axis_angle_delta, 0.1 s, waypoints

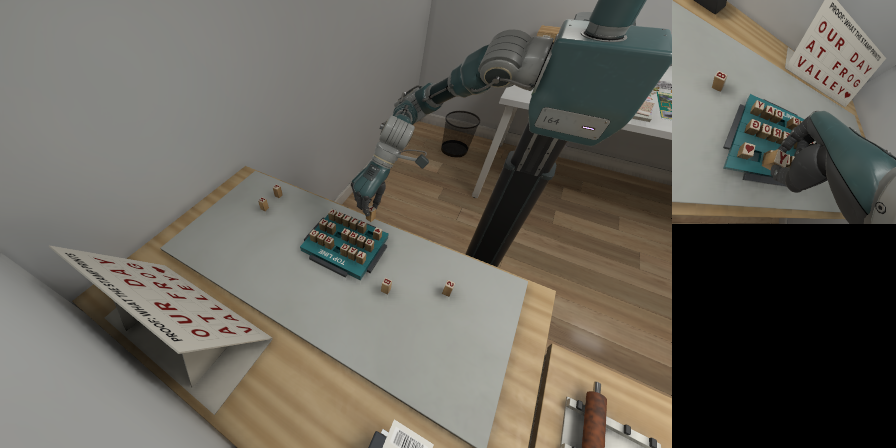R 375 -358 937, 0 0 -100, 96 -28 0, 8, tips 15 28 124, 16 58 126, 6 44 67, -9 40 59, -21 40 54. Base. Camera 947 -89 1572, -56 -38 -74, -52 85 -4

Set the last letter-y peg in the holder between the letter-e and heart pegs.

position: 1.7 0.8 -0.9; rotation: 0.03 -0.02 1.00 14.4; gripper: 0.0; thumb: 0.1 1.4 -0.4; index: 0.2 -1.3 -0.4; middle: 0.0 0.0 -0.4; ring: 0.0 0.1 -0.2; little: 0.0 0.1 -0.2
base: 0.0 0.0 0.0
